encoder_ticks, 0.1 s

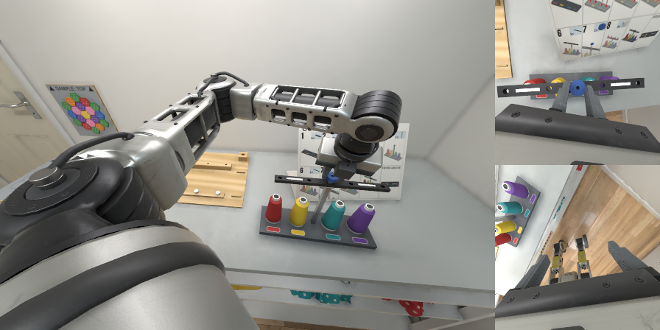R joints 125 42 -98 108 -60 97 -114, 374 -152 364, 0 0 -100, 0 -100 0, 110. L joints 95 39 -89 111 71 -96 97, 477 166 236, 37 19 -91, 45 -89 0, 28. Torso joints 418. Base. Head 49 38. Camera 96 66 524, 51 60 -62, 76 -65 0
3474,2523,936,3274,1365,3155,753,110,3126,2491,1035,3309,2853,955,3154,28,418,0,0,2048,2611,2480

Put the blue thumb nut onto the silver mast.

3475,2523,936,3274,1365,3155,754,110,3117,2522,1038,3334,2843,998,3060,0,418,0,0,2048,2610,2480
